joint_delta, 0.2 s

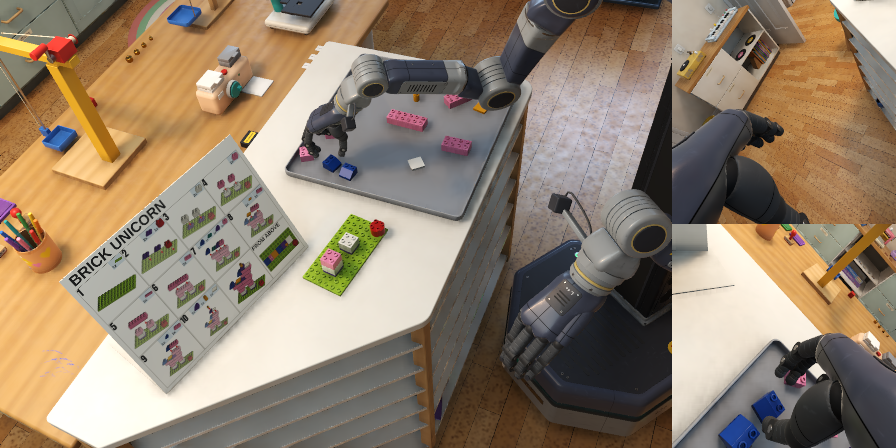R joints 52 30 -34 85 1 -76 26, 519 -455 74, 0 1 -100, 74 -67 0, 43, tips 15 18 125, 24 76 125, 6 76 126, -10 41 66, -22 39 59. L joints 46 52 -52 108 35 -98 26, 516 231 236, 0 0 -100, -100 0 0, 96, tips 15 12 123, 21 -106 124, 4 -106 125, -13 -107 122, -28 -104 102. Torso joints 573. Base. Camera 909 553 1139, -22 -59 -78, -86 49 -14

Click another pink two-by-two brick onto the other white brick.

R574498519491566534369499t500500500i500500500m500500500r500500500l500500500 L500501500500500499500500 B500500500
